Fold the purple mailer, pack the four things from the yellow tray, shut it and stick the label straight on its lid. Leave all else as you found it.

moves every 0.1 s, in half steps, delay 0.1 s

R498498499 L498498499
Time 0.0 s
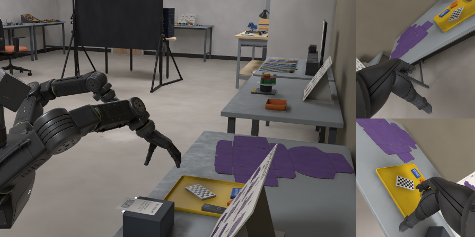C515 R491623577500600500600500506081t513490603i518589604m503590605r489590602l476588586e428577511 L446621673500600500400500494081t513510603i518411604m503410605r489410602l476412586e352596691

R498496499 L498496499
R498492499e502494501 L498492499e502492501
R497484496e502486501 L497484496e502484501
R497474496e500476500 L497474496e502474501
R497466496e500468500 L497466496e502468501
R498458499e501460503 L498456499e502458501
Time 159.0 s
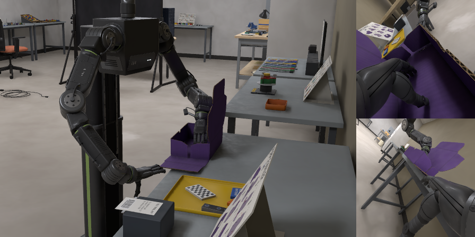C515 R478667634535588534561452563081t513469589i518610590m504611591r489611588l474605569e407590633 L525650698500600499511501599064t512499605i517422605m504423605r490422602l477422590e513602793

R548406504491488513500e496444454 Lt503501500
R557412518492490510500m498500500e507456463
R561422531502488501500m497501500
R559432546510484494500 Lt504503500
R558442560520482488500m499501499 Lt504504500m500490500
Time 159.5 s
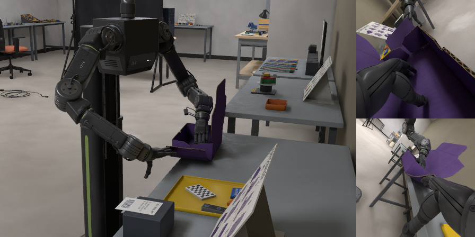C515 R487648635523592531558461572081t513469589i518610590m503610591r489611588l474605569e407579624 L525650698501600499510501599063t512497605i517422605m500421605r489422602l477422590e513602793

R558452569524482486500
R557460575524482486500 Lt504505500m501490501
R552470575520482488500m501500500 Lm501490501
R538480555i500502498 Lt504506500m502490501
R519490531506494497500 Lt503506499
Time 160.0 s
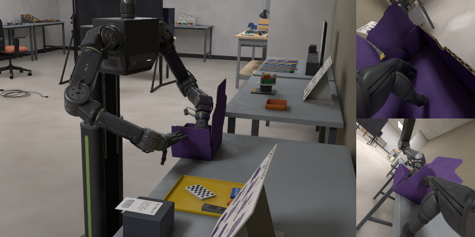C515 R499638649526584547544446572081t513469589i518609591m503611590r489611588l474605569e415585626 L525650698501600499510501599063t513497605i517422605m501421605r490422602l477422590e513602793

Ri500502498 Lt503507499m503490501
Ri500502499
Ri500502499 Lt502505499m503491501
Lt500503500
Lm503492501
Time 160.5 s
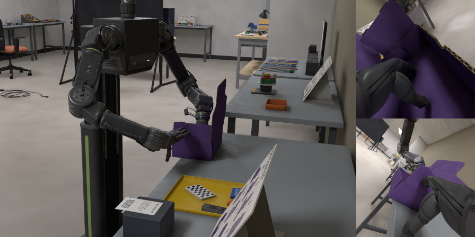C515 R502637653526582550541443571081t513469589i517610589m503611591r489611588l474605569e417586627 L526650698501600499510501600068t515501604i517422605m502421605r490422602l477422590e513602793

R514490512501496498500t500505504i500495504m500495504r500495504l501496504e514498496 Lt499502500m503492501
R538474535501490494500e535504499 Lm504492501
R550464550502486492500t500504504i500495504m500495504r500495504e545506502 Lt498502499
R543466551502488492500i500496504m500495504r500495504l500499501 Lm504493501
R529474543500492496500t500501501i500496503m500495504r500495504l500500501 Lt498501500
R519482540496494498500t500501501i500496503m500495503r500495504 Lt497500500
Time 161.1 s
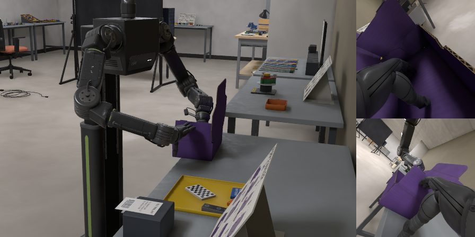C515 R508632660526581553535441573081t513473593i517604595m503605595r489605593l475601573e423587627 L526650698501600499510501600068t515502604i517422605m503420605r490422602l477422590e513602793

R516486541494494499500t500502502i500495504m500495504r500494504l501499502
R516492541494496499500t500503502m500495503r500494504l501497504 Lt497499500m503495502
R516498541493496501500t500504503i501495503m500495503r500494503l501496504 Lt497499500i501500500m503496502
R515504538491496500500t500504503i501492504m500496503r500494503l501496504 Lt496498500
R516510534488494500500t500504503i500492504m500497503r500494503l500496504 Lm502497502
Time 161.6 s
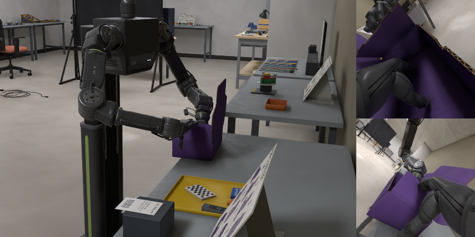C515 R512629668525582551531443576081t513477596i517596600m503596601r489596599l476599577e426588628 L525650698501600499510501600069t514502604i517422605m504419605r490422602l477422590e513602793

R516516529488494500500t500505503i500495503m500497503l500496504 Lt496497500m502498502
R513520526486494501500t500504502i500495502m500495502r500496502l500495504
R512522520483494502500t500504502i500495502m500494502r500496501l500496503 Lt496497501m502499502
R511522517483496502500t500505502i500495501m500494501r500496500l500496503 Lt495496501
R511526517485496503500t500506503i500496500r500495500l500496503 Lm502500502
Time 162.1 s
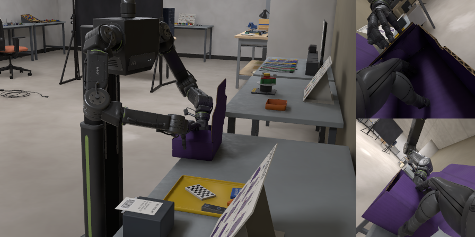C515 R515633674522587545528450582081t513483600i518587605m503590605r490589602l476593582e430589629 L525650698501600498509502600069t514501604i518422605m504419605r490422602l477422590e513602793

R512526516483498502500t500505503i500496500m500495500r500495500l500494504 Lt495496500
R517526514477498501500t500505502i500495500m500495500r500495500 Lt495495500m502501502
R514522512471498498500t500505502i500494500m500495500r500495500l500496502
R509520509468498496500t500507501m500495500r500495500l500496502e516486488 Lm502502502
R502516505469496494500i499494500m500495500r500495500
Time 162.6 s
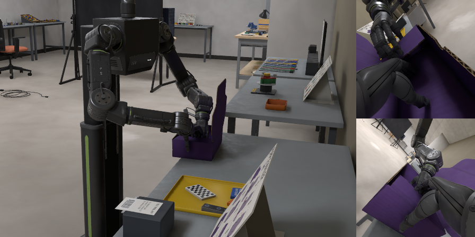C515 R517638677520592532527463589078t513491604i518581605m504582605r490581602l476586587e434589630 L525650698501600499509501600068t513501605i518422605m503419605r490422602l477422590e513602793

R498516504471496495500t500502500i499500500m500495500r500495500l500501499 Lt495494500m502503502
R496516503472494493500t500502501i500497501m499500500r500494500l500501500 Lm502504502
R496520503469494494500t500510502i500493501m500498500l500497502
R495522502469494494500t500512502i501491501l500491504 Lt495494500m502506502
R494526503469492494500t500514502i501489501m501497500l501490504 Lm503507501
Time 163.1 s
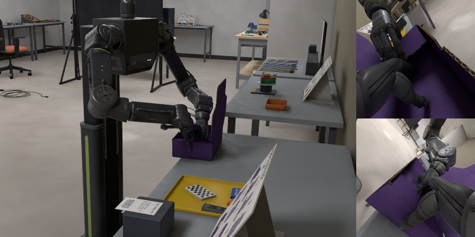C515 R517639677525596514522481596074t513494604i516581604m502579605r490573602l476584588e436586627 L525650698500600498509502600068t513500604i518422605m503418606r490422602l477422590e513602793

R494528503469492494500t500508501i502491501m501498500
R493530505467492493500l500497501 Lm503508500
R494528503471492495500 Lm502509500
Rt502511501i501488501m502498501r500499500
Rt501506500i500494500m500500501r500497500l500497500 Lt494493500i500498499m502509500
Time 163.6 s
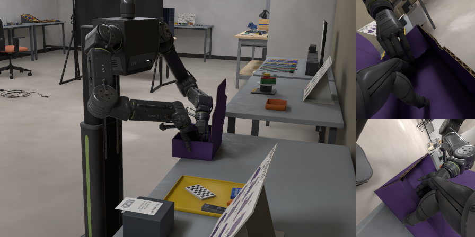C515 R516643676530595496517499599062t512501605i517576605m503574605r490572602l477574592e436585627 L525650698500600499509501600067t513501604i518424606m504419605r490422602l477422590e513602793

R501506503t501504500m499499500r500498500
Ri500497500 Lt495492500i500497499m502509500
Lm501509501
Li501496500
Ri501497501m499503501
R500506500500502500500 Lt496491501
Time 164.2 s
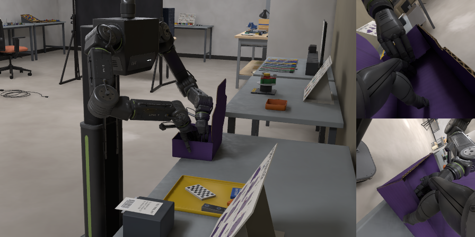C515 R516644676531595493515502599057t512503605i517574605m503572605r490570602l477571592e436585627 L525650698500600499510501600065t511500604i517424605m504421604r490422602l477422590e513602793

R501506498m499502500 Lt497492501i501495500
R502508496501502498500t502503501 Lm500509502
R502508496t502506500i500495499m499498499r500497500l500498500 Lt498492501
R502508496501500498500i500495500m499498500 Lm500509502
R502506496501500498500i500495500l500498500
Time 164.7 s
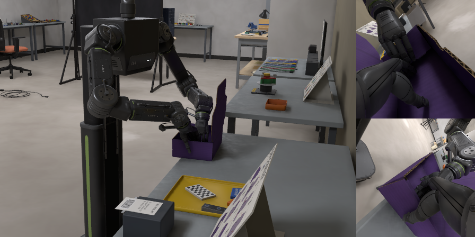C515 R516644676532594493516502599054t513505605i518573605m503571605r490569602l477570592e436585627 L525650697500600499510501600067t511500605i517420605m504422605r490422602l477422590e513602793

R502506496t500505500i500493500m500498500r500497500l500497500 Lt499491500
R502504496501502498500t500505500i500492500l500497500
Rt500506500i500492500r500497500l500497500 Li500502500
Rt500507499i500493499m501498500r500497500l500498500 Lt500491500
Rt500509499i500493499m501498500l500498500 Li500502500
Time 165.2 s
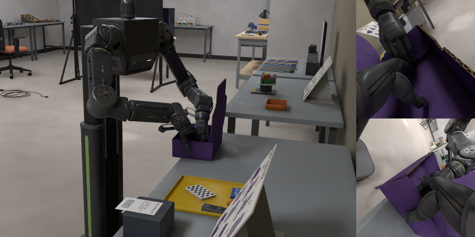C515 R517645675533594494516501599048t513508605i518568605m503569605r490565602l477566592e435585627 L525650697500600499510501599066t511500604i518420605m504422605r490422602l477422590e513602793

Rt500510499i500492499m500497500r500497500l500497500 Lt501491501i500501500
Rt500512499i500491500m500496500r500497500l500497500 Lm500509501
Rt500514499i500491500m500496500l500497500 Li500501500
Rt500516498i500491499m500496500r500497500l500497500 Lt502492501
Rt500518498i500491499m500496500r500497500l500497500 Lm500508502
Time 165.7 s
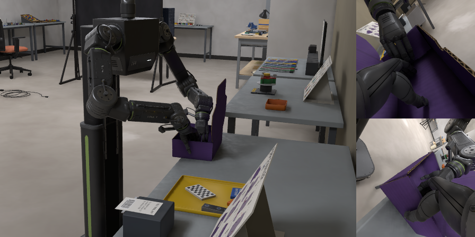C515 R517645675533594494516501599040t513511604i518563605m503564605r490560602l477562592e435585627 L525650697501600499510501599065t511499604i518422605m504423605r490422602l477422590e513602793

Rt500519497i500491499m500496500r500497500l500497500
Rt501521496i499491498m500496499r500497500l500497500 Lt503491501m499507502
Rt501522495i499492498
Rt501523495i499492498m500498499
Rt501523495m500498500 Lm499506502
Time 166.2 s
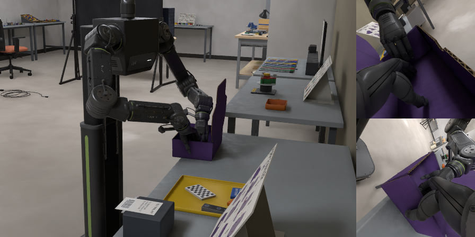C515 R516645674533594493517501599031t513514604i517557605m503558604r490556602l477558592e435585627 L525650697501600499511501599064t511499605i518422605m503423605r490422602l477422590e513602793

Rt501524494i500493498 Lt504492500
Rt501525493 Lm500505501
Rt501526493i500494498m500499500
R501498507t502528491i500489497m500495499r500497500l500496500 Lt504493501m500503502
Rt502527491i500488497m500494499r500495500l500495500 Lm500501502
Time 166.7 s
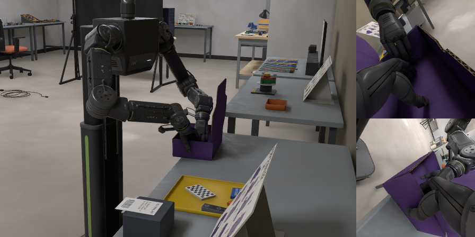C515 R516645674533594493517501599024t513519604i517554604m503556604r490556602l477558592e435585627 L525650697501600499511501599062t513499604i518422605m503426605r490422602l477422590e513602793

R500498504t502528491i500488497 Lt503493501m499499502
R501498503t502529490i499487496m500497499 Lm499498502
R499498502500498500500 Lm499497502
R500498500t502530488i499486495 Lm499496502
R500498500503498499500t502530488i500485495m500497499
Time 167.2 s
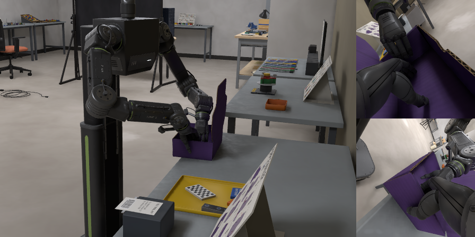C515 R516645673533594494516501599020t513521604i517554605m503552603r490551602l477553592e435585626 L525650697501600500511500599062t513498605i518422605m503426605r490422602l477422590e513602793

R501498498t502530487i500484494 Lm499495503
Rt502531487i500483493m500496498 Lt503495501m499495503
Lm499494503
Rt502534485i499478492m501491498r500497500l499497500 Lm499493502
Rt503535484i499478492r500496500l499496500 Lt503496500m499492502
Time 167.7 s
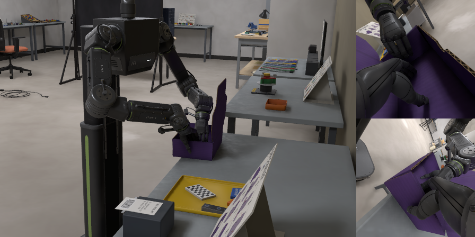C515 R516645673534594495516500599018t513522604i517554605m503552603r490551602l477553592e434585626 L525650698501600499511501599061t513498605i518422605m503425605r490422602l477422590e513602793

Rt503536483i501477491m501491497
Rt503537482i504478491r500495498l500498500 Lt503497500m499491501
Lt503498500
Lm499490501
hold
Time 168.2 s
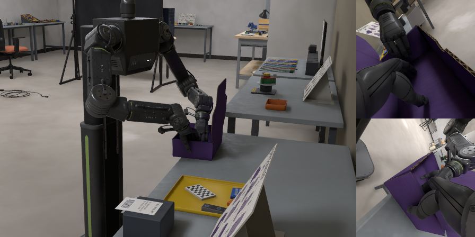C515 R516645673534594495515499599017t513522604i514552605m504551604r490548602l477549592e434585626 L525650698501600499511501599061t513497604i518422605m503425605r490422602l477422590e513602793

Lt503499500m499489501
Rt502538481
R502498501 Lt503500500m499488501
R502496501 Lt503501501
Lm499487501
R502494501
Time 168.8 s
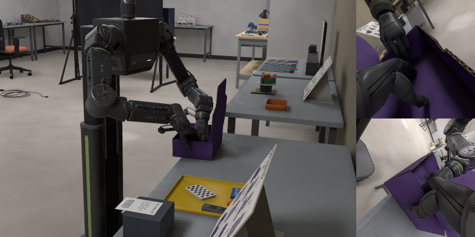C515 R516645673534594495515500599017t513522604i514552605m504551604r490548602l477549592e434585626 L525650698501600499511501599061t513497604i518422605m503424605r490422602l477422590e513602793

Lt503502500m499486501
Rt501537481i502478490m500492496 Lt503502500
R503492504 Lt503502500m499485501
R502492505
Rt500535482i500483492m500496498r500499500 Lt503503500m499484501
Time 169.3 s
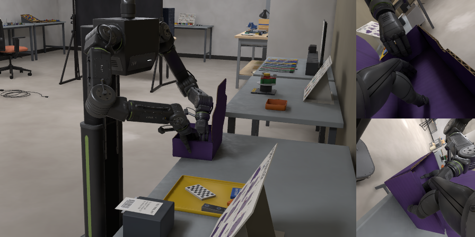C515 R516645672533594495516500599010t513525604i517547604m504547602r490546601l477549592e434585626 L525650698501600500511500599062t513498605i518422605m504424605r490422602l477422590e513602793

hold
Rt501533482i499483492m500495499r500498500l500496500 Lt502502500m499483501
Lm499483501
Ri499483492 Lm499482501
R502494508t501534482r500498499 Lm499482500
